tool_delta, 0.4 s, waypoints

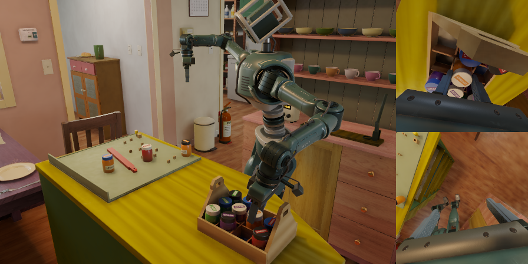R -64 323 1774, 0 100 0, -2 0 100, 110. L 161 545 778, -18 98 13, -60 0 -80, 43. Base. Camera 624, 0 34 94, 100 1 0

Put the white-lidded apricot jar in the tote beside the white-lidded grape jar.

R500500500 L501500503500501500515 B500500500
